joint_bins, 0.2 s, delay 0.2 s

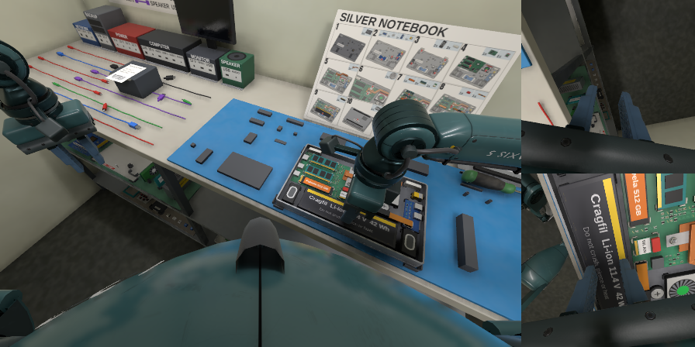R joints 82 55 -89 135 -97 90 17, 316 -183 51, 0 -1 -100, 88 -47 0, 30. L joints 105 75 -104 110 -86 89 -111, 404 366 100, 0 -1 -100, -57 82 0, 30. Torso joints 365. Base. Head 0 52. Camera 105 0 437, 62 0 -78, 0 -100 0

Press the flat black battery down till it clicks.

125 128 126 127 124 126 128 71 128 128 128 128 128 128 128 69 128 128 128 128 128 128
